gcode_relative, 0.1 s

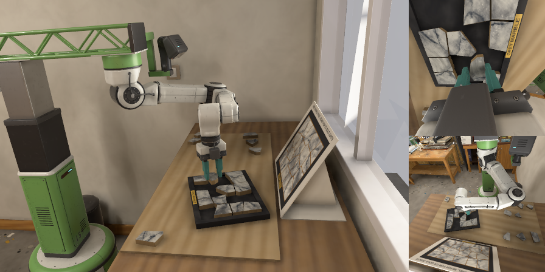R 659 -136 74, 0 0 -100, -89 -45 0, 37. Base. Camera 809 -1149 605, -16 92 -35, 99 14 -7

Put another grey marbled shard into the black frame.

G91 G1 X0.3 Y0.1 Z-2.5 A0.0 B0.0 C-0.5 S0.0
